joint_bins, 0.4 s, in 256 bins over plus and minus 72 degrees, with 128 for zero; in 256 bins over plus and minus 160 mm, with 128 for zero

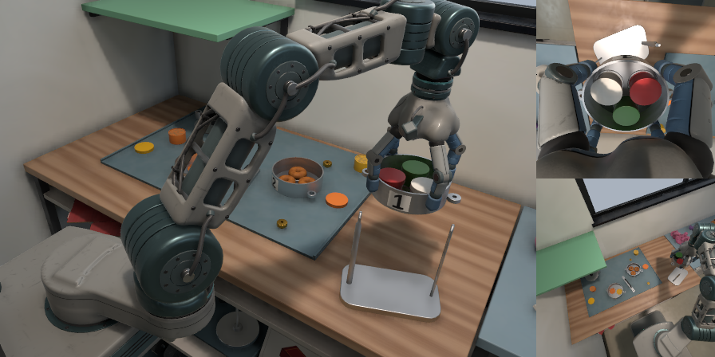R joints 79 -52 26 66 6 88 -81, 478 -367 235, 0 -1 -100, 66 75 0, 125, tips 0 -71 158, 71 0 158, 0 72 158, -72 0 158. Torso joints 584. Base. Camera -223 -524 667, 70 46 -55, 56 -83 2

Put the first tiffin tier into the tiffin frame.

135 130 119 139 121 127 97 174 128 128 128 128 128 128 128 128 128 128 128 128 128 128 128 128
